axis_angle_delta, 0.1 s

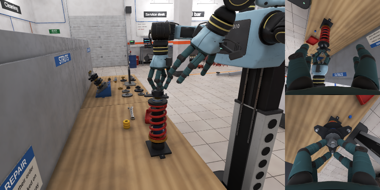R 478 52 1079, 0 0 -100, -87 -50 0, 23, tips 19 -20 130, 19 19 130, -19 10 127, -19 -10 127. L 449 235 1171, 26 -46 -85, 86 50 0, 112, tips 19 66 131, 19 -66 131, -19 -66 131, -19 66 131. Base. Camera 696 688 1264, -20 -93 -31, -97 22 -3

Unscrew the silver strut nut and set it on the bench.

right position: 0.0 0.0 0.0; rotation: 0.00 0.00 -1.00 1.8; gripper: 2.4; thumb: 0.0 0.0 0.0; index: 0.0 0.1 0.0; middle: 0.0 0.8 0.2; ring: 0.0 -0.8 0.3
left position: 0.0 0.0 0.0
base: 0.0 0.0 0.0
